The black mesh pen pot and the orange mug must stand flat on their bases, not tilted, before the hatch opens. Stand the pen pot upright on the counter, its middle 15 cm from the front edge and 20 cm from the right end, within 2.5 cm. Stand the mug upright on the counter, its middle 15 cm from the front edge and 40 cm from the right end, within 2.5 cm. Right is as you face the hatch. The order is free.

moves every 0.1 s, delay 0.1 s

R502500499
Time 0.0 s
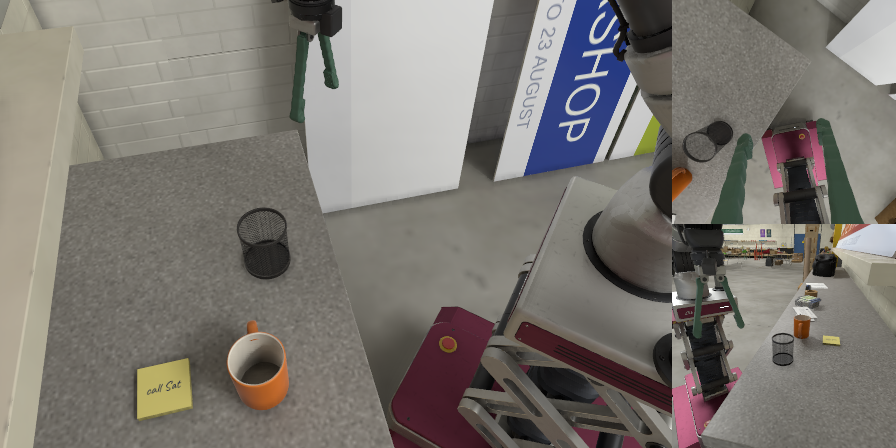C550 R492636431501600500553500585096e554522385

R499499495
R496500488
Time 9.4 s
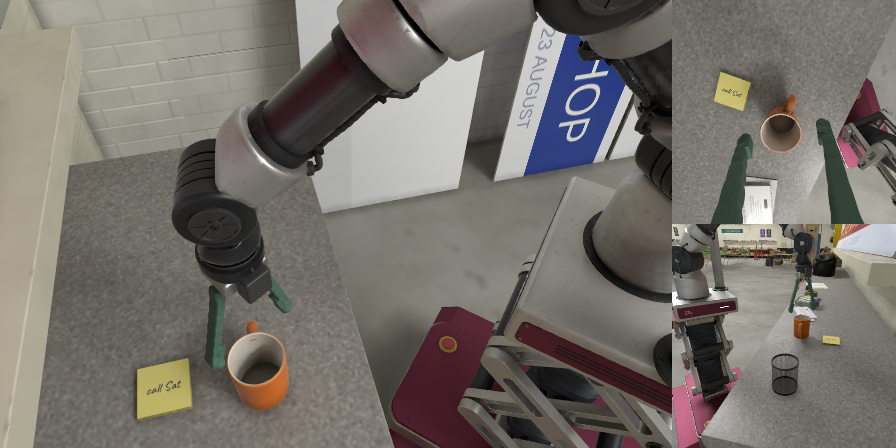C550 R472650326499600501571500570096e543527331

R503508493
hold
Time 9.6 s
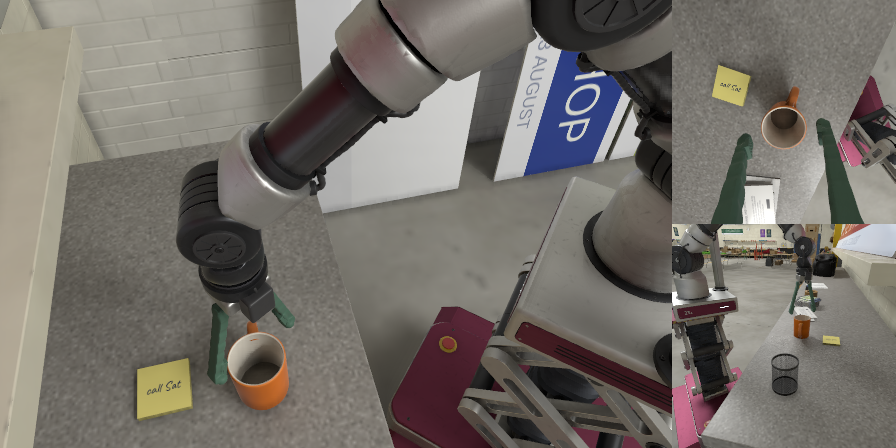C550 R473653323499600500572500569096e542529328

hold
R501499500
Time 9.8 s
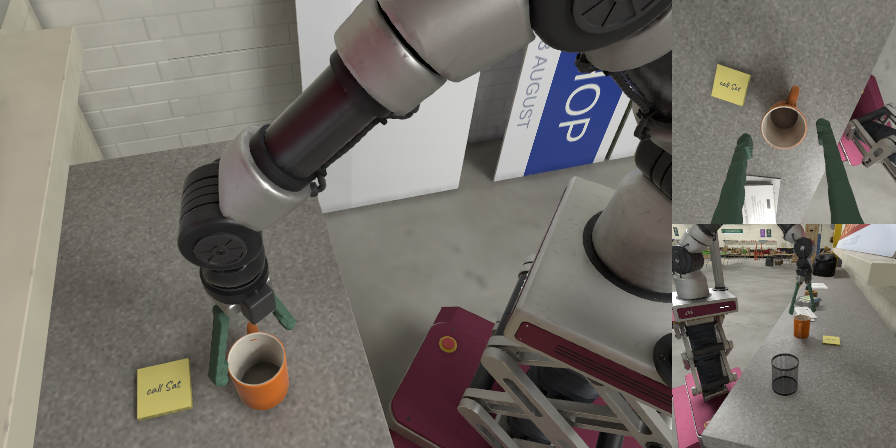C550 R473653323499600500572501569096e542529329

hold
hold
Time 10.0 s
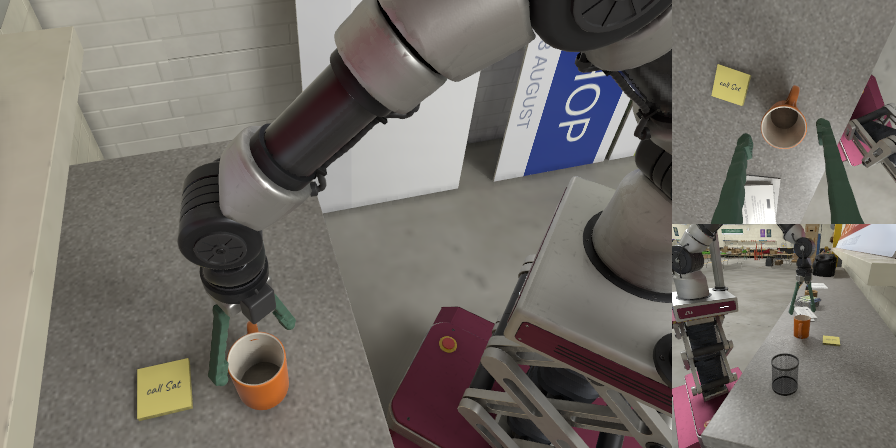C550 R473653323499600500572501569096e542529329

R502505499
R502512498
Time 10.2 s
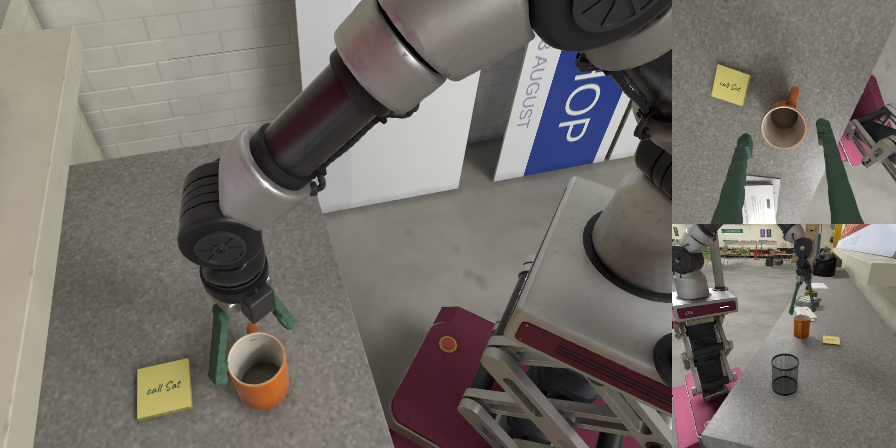C550 R473653323499600500572501569096e542529329

R501518498501500499500
R502521499
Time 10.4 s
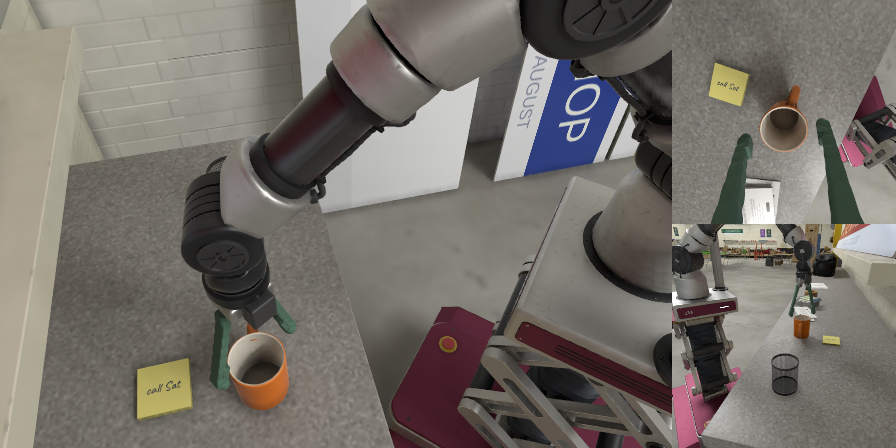C550 R473657323499600500572500569096e541530328

R502518499
R502514499
